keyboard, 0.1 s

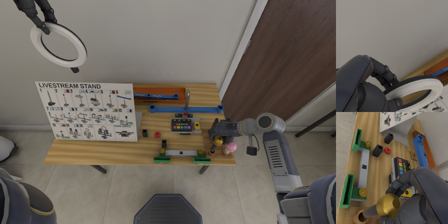R 231 640 285, -1 100 -1, -90 0 43, 35, tips 15 20 124, 23 70 125, 6 70 125, -9 40 59, -21 39 53. L -362 226 471, 0 100 0, 1 0 -100, 16, tips 15 -30 125, 24 -61 126, 6 -62 125, -10 -43 56, -22 -42 51. Base. Head 0 55. Camera 804, 0 82 57, 100 0 0

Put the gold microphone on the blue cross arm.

R> a16 r9 w11 e1 x15 thumb 0 1 0 index 0 -2 0 little 0 1 -1 L> x15
